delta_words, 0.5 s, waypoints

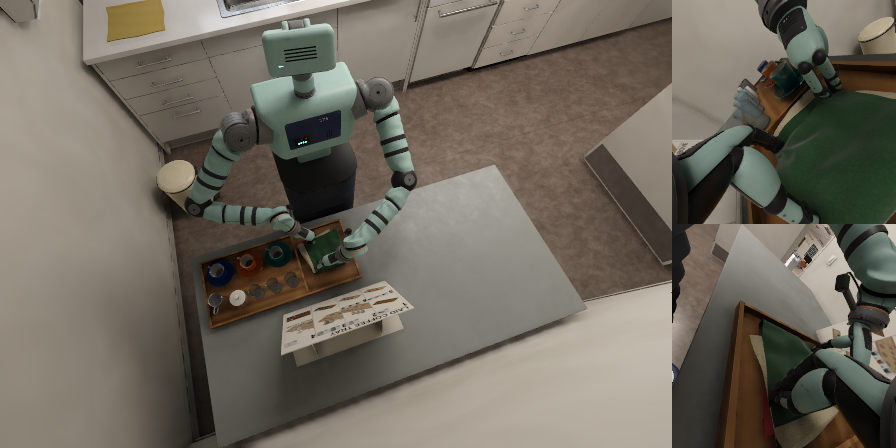R -130 1198 442, 1 100 0, 93 -1 -37, 0, tips 11 39 103, 18 37 104, 3 39 105. L -43 1192 338, 0 100 0, 95 0 32, 81, tips 13 8 103, 18 -89 104, 3 -90 105. Base. Camera 2066, -2 92 40, 100 2 0

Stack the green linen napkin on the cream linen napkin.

R right 0t505521489i497486492m502491495 L right 0 tipleft 1t500502500i500500500m500501500 B500499500
